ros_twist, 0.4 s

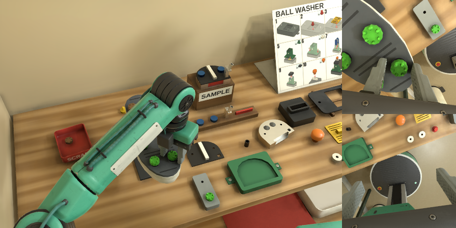R 486 -121 395, 0 0 -100, 0 -100 0, 110. L 413 354 206, 0 0 -100, -60 -80 0, 38. Base. Camera -136 428 934, 68 -9 -72, -13 -99 0

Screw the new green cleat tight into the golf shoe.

right_twist: {linear: {x: 0.000, y: 0.000, z: 0.000}, angular: {x: 0.00, y: 0.00, z: 0.00}}
right_gripper: {position: 0.110}
left_twist: {linear: {x: 0.001, y: 0.001, z: 0.001}, angular: {x: 0.00, y: 0.01, z: 1.66}}
left_gripper: {position: 0.038}
cmd_vel: {linear: {x: 0.000, y: 0.000}, angular: {z: 0.000}}
